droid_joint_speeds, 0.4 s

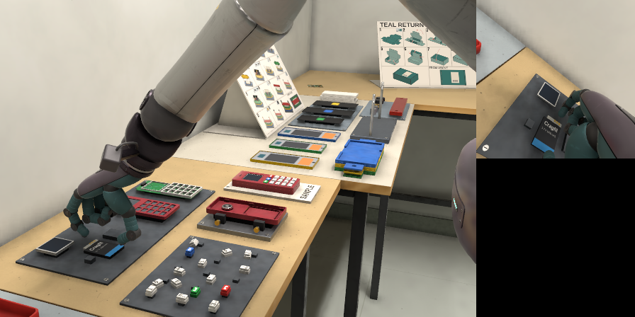R joints -44 65 -47 93 -76 -24 115, 644 113 17, 0 0 -100, 100 1 0, 35, tips 15 12 111, 15 81 112, 6 44 74, -10 40 66, -21 39 59. Torso joints 684. Base. Camera 195 695 385, 35 -88 -31, -93 -37 1

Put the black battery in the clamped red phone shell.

[-0.01, 0.08, 0.01, -0.04, 0.06, 0.03, 0.03, 0.63, 0.000, 0.000, 0.000, 0.000, -0.003, -0.002, 0.000, 0.000, 0.000, 0.000, 0.000, 0.000, 0.000, 0.000, 0.000, 0.001, 0.000, 0.000, 0.000]
